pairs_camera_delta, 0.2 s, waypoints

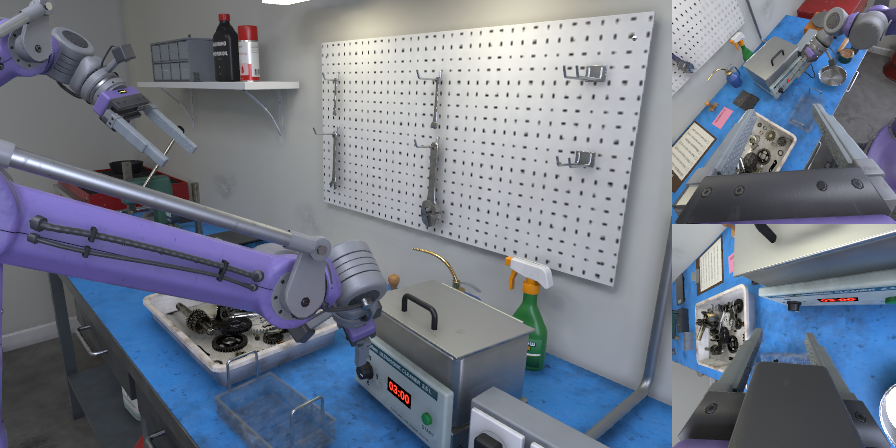R 25 192 841, 1 53 85, 41 77 -49, 60. L -270 -121 860, 75 66 4, -26 35 -90, 80. Camera 580, -1 -96 -27

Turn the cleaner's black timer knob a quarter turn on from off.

R: position x=-6 y=-14 z=-16 rotation rx=+0.1 ry=-0.1 rz=+0.0 | L: position x=+0 y=+0 z=+0
